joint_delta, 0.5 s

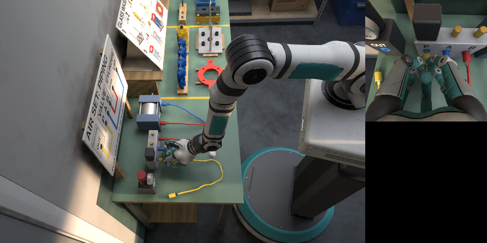R joints -26 66 108 10 -41 143, 613 236 60, 69 21 -69, -36 -72 -59, 17, tips 0 -16 147, 15 -5 147, 6 10 150, 13 -17 93, -11 -4 150. Torso joints 859. Base. Camera 355 636 1150, 20 -47 -86, -96 -29 -6

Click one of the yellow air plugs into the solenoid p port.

R496514484517475501485t500500500i500500500m490490492r500500500l513506493 B500500500
